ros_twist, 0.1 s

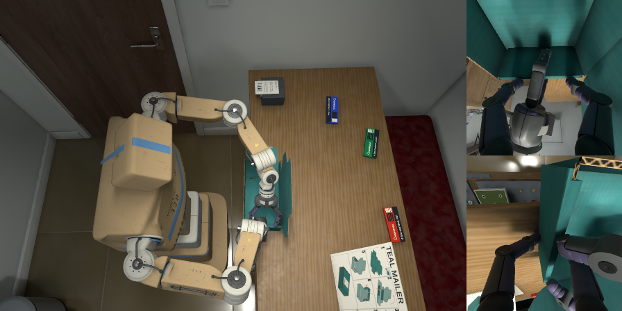R 440 -100 30, 28 19 -94, 1 98 20, 5, tips 0 -13 145, 0 9 146. L 434 -92 91, -3 -62 -78, 100 -4 -1, 72, tips 0 45 146, 0 -44 148. Base. Camera 337 -390 1501, -2 39 -92, 100 -1 -3

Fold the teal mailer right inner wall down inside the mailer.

right_twist: {linear: {x: 0.001, y: 0.005, z: 0.010}, angular: {x: 0.00, y: 0.00, z: 0.00}}
right_gripper: {position: 0.007}
right_thumb: {thumb_x: 0.000, thumb_y: -0.026, thumb_z: -0.001}
right_index: {index_x: 0.000, index_y: 0.032, index_z: 0.005}
left_twist: {linear: {x: -0.003, y: 0.002, z: 0.034}, angular: {x: 0.00, y: 0.00, z: 0.00}}
left_gripper: {position: 0.071}
left_thumb: {thumb_x: 0.000, thumb_y: 0.000, thumb_z: 0.000}
left_index: {index_x: 0.000, index_y: 0.000, index_z: 0.000}
cmd_vel: {linear: {x: 0.000, y: 0.000}, angular: {z: 0.00}}
